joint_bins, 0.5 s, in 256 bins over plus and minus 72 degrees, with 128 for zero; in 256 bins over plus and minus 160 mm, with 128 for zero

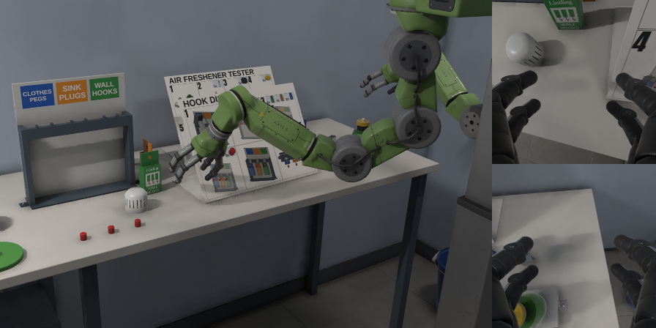R joints 1 -26 75 79 151 96 -119, 604 -207 220, 74 -1 -68, -2 -100 0, 88, tips 19 -52 147, 18 52 147, -18 52 147, -18 -52 147. L joints 54 -11 53 77 47 -107 83, 433 580 107, 48 26 -84, 21 -96 -19, 86, tips 18 54 147, 18 -48 147, -18 -48 147, -18 48 147. Torso joints 731. Base. Camera -831 1150 691, 80 -47 -37, -49 -87 3

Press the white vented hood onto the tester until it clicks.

148 129 139 125 124 138 124 179 128 128 128 128 128 128 128 128 128 128 128 128 126 150 110 111 94 179 157 177 128 127 128 128 128 128 128 128 128 128 128 128 125 128 128 128
